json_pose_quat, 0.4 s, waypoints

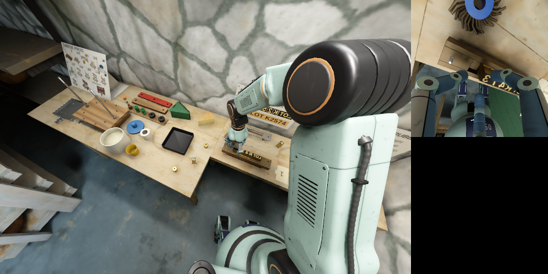R 402 115 92, -13 -17 -98, -24 -95 19, 41, tips 0 -29 146, 25 14 147, -25 14 146. Base. Camera 41 221 718, 53 9 -84, 16 -99 0
{"arm": {"position": [0.402, 0.115, 0.092], "rotation": [0.091, 0.986, -0.128, -0.054], "gripper": 0.041, "thumb": [0.000, -0.029, 0.146], "index": [0.025, 0.014, 0.147], "middle": [-0.025, 0.014, 0.146]}, "base": [0.000, 0.000, 0.000]}

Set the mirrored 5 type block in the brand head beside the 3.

{"arm": {"position": [0.380, 0.178, 0.100], "rotation": [0.059, 0.991, 0.107, -0.057], "gripper": 0.044, "thumb": [0.000, -0.030, 0.146], "index": [0.026, 0.015, 0.147], "middle": [-0.026, 0.015, 0.146]}}
